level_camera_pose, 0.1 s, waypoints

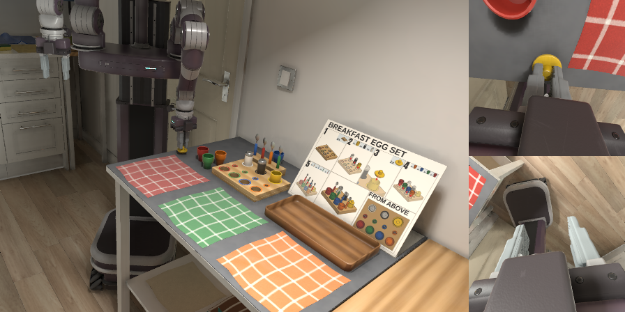R -571 358 1297, 1 100 0, -100 1 -6, 55. L -143 633 1442, 0 100 0, -81 0 -59, 13. Base. Camera 1474, 5 42 91, 99 -11 0
R357589574501600500400501494055 L464658611500600500419500441013 B500500500

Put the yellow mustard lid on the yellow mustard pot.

L465650610500600500420500440000
